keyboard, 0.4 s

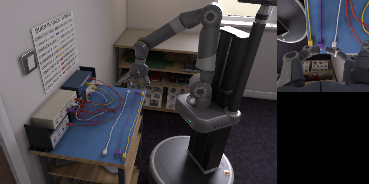R 8 710 1206, -10 99 2, -98 -10 14, 14, tips 0 -20 158, 30 124 158, 0 17 160, -30 117 164. Base. Camera 756, 1 52 85, 100 -3 0

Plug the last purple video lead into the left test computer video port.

> a2 f31 s29 e1 ring 0 -1 1
